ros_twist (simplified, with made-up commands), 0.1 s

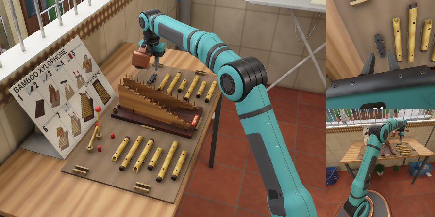R 657 -724 861, 0 0 -100, -98 20 0, 32. Camera 432 609 1646, 10 -79 -60, -99 -13 0

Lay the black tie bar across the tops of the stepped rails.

twist: {linear: {x: -0.001, y: -0.004, z: -0.032}, angular: {x: 0.00, y: 0.00, z: 0.00}}
gripper: {position: 0.032}
